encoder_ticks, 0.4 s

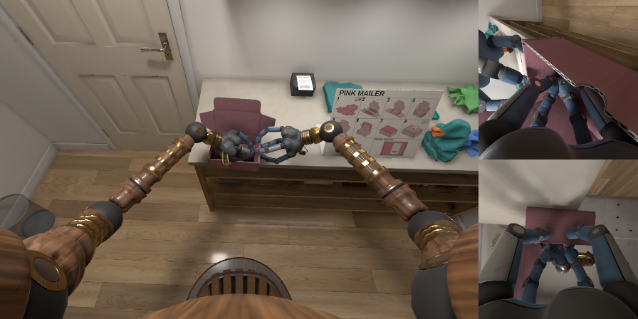R joints 66 43 -95 90 100 -60 -124, 647 -99 899, 9 86 -51, -72 41 56, 49, tips 0 -35 178, 35 0 179, 0 34 179, -35 0 179. L joints 46 34 -84 87 75 -58 -13, 658 -55 847, 9 -77 -63, -75 36 -55, 1, tips 0 11 179, 8 -1 179, -3 -10 180, -11 1 180. Torso joints 448. Base. Head 0 58. Camera 105 -1 1678, 53 0 -85, 0 -100 0
2804,2543,966,3075,3180,1370,637,49,0,-35,178,35,0,179,0,34,179,-35,0,179,2571,2432,1095,3036,2900,1388,1895,1,0,11,179,8,-1,179,-3,-10,180,-11,1,180,448,0,0,2048,2047,2707

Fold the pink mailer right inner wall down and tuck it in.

2796,2535,968,3072,3182,1375,632,50,0,-35,179,35,0,178,0,34,179,-35,0,179,2555,2432,1099,3038,2897,1392,1906,0,0,8,177,5,-2,176,1,-5,177,-4,3,176,448,0,0,2048,2048,2707
